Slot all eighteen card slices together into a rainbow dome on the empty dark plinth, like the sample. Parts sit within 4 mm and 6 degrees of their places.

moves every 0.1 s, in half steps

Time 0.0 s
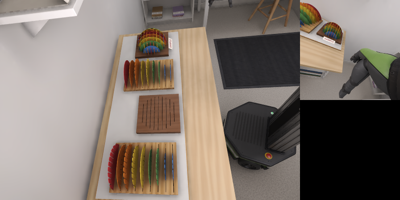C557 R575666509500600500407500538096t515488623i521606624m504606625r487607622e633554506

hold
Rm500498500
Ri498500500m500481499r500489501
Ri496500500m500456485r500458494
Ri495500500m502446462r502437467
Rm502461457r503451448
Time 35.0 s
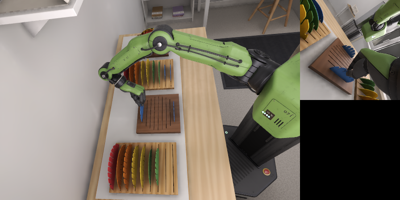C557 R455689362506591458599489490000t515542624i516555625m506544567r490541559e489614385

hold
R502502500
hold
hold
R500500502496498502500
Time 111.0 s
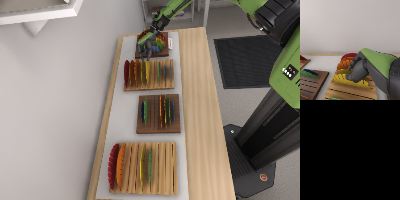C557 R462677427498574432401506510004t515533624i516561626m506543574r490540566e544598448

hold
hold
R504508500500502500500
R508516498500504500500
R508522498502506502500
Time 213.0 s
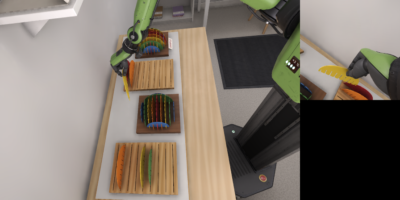C557 R438660386496600493400496492000t515542625i516554626m507544567r489542559e504554407

R502498504
R502498506
hold
hold
hold
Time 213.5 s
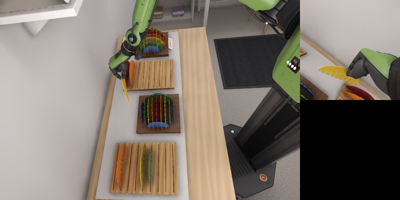C557 R437660385496600493401495491000t515542625i516554626m507544567r489542559e503555406

hold
R508498496502494498500
R516496493502484494500
R528490487504474490500
R537488481504464488500
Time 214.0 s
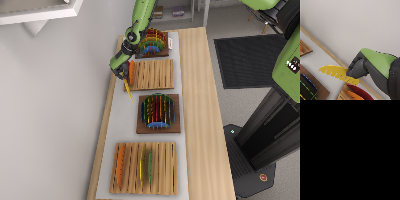C557 R440660384500600494401499483000t515542625i516554626m507544567r489542559e505553408

R543486478504456488500
R545482476504452490500
R547478476500452492500
R547476476498452494500
R545474478498452496500
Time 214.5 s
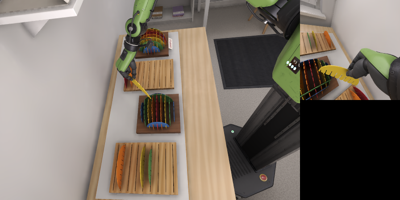C557 R453655377510599499420508441000t515542625i516554626m507544567r489542559e509550414

R545474478496450498500
R545472478494450498500
R543470478492452500500
R543470480490452502500
R541470482490454504500
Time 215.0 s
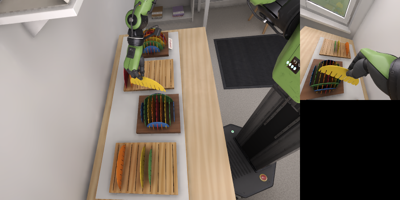C557 R465647372510599498454503411000t515542625i516554626m507544567r489542559e514548419

R539470485490458504500
R535474485490462504500
R526480489492472504500
R516486493494482502500
R508492498496492502500
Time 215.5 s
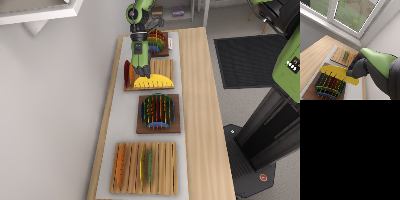C557 R473641368507600493483495402000t515542625i516554626m507544567r489542559e517547421

hold
hold
R500498498500500498500
R502496498
hold
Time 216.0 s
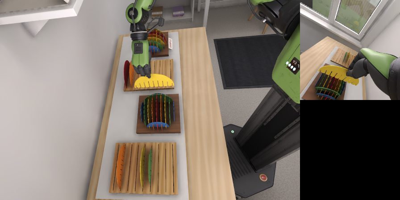C557 R473641368507599492484494401000t515542625i516554626m507544567r489542559e518547422

hold
hold
hold
hold
R500502498
R500510498e500510498
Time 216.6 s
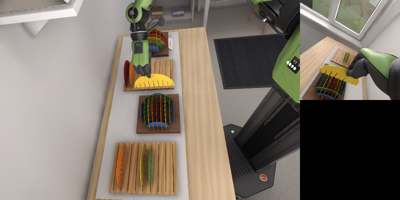C557 R473640368507599492484494402000t515542625i516554626m507544567r489542559e518547422

R500524500e500524498
R498536500e500536498
R498544500e500542498
R500554498e498548500
R500554498e498548500
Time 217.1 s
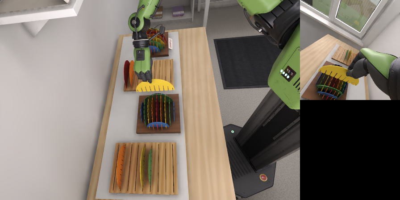C557 R473651368507599493484494401000t515542625i516554626m507544567r489542559e517557422

R500550498e498546500
R498548498e498544500
R498548498e500544500
R498544498e500544500
R498544498e500544500
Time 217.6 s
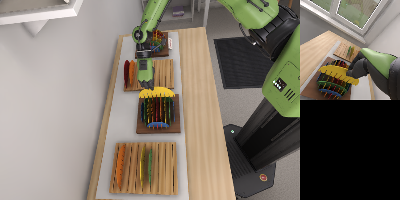C557 R473664368507599493484494401000t515542625i516554626m507544567r489542559e517570422

R498546498e500544498
R498548498e498544498
R498546498e500544498
R498546498e500544500
R498544498e500544500
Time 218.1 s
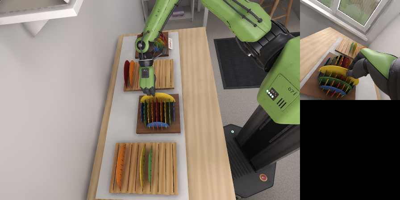C557 R473676368507600493484494401000t515542625i516554626m507544567r489542559e517582422

R498538498e500542498
R498528498e502534498
R500516498
hold
hold
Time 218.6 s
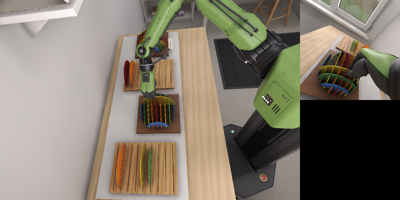C557 R473683368507599493484494401000t515542625i516554626m507544567r489542559e518589422

hold
R500504500t502505499i501495499
R500506500502500500500t500501500i500499500
Rt500499500i500501500
R500498500t500498500i500502500
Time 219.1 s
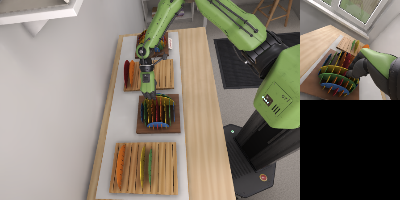C557 R473683368508599493484494401000t515541625i516555626m507544567r489542559e517589421

R500488500498500498500t500497499i500503499
R500476502496496496500t500495500i499504500
R496466510498486498500t500493500i499505500m500499503r500499503
R493466520500472500500t500495500m500498504r500499505
R491482536502456504500m500499504r500499505
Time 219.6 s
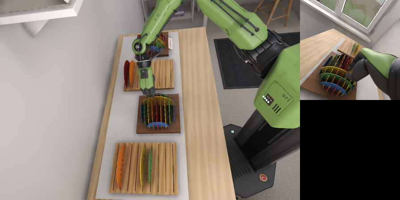C557 R472677370509599493495493400003t515534625i516560626m507543569r490541562e518587420

R490500550504440508500r500499504
R488506556502432508500m500500502
R488504550498432506500m500500502
R492500542494436504500
R493496532492444502500m499501502
